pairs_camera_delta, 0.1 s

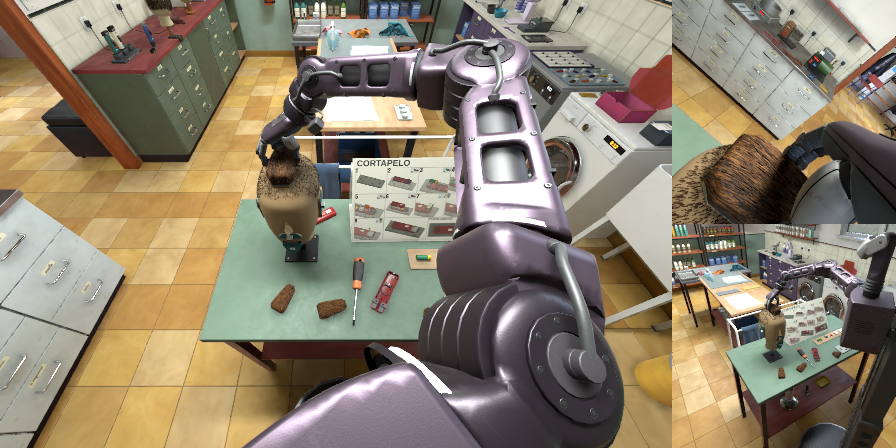R -124 -140 578, 0 61 79, -100 1 0, 49, tips 11 8 104, 19 70 105, 6 68 105, -9 36 47, -18 35 43. Base. Head -35 53. Camera 1650, 0 -60 -80

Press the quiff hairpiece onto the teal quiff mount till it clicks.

position x=+2 y=+8 z=+10 rotation rx=-0.4 ry=+0.3 rz=-0.5 grip=-15 thumb thumb_x=+5 thumb_y=+41 thumb_z=-12 index index_x=-2 index_y=-20 index_z=-3 middle middle_x=-1 middle_y=-19 middle_z=-6 ring ring_x=+0 ring_y=-1 ring_z=+0 little little_x=+0 little_y=+0 little_z=+0 | base forward=+0 left=+0 turn_left=+0.0
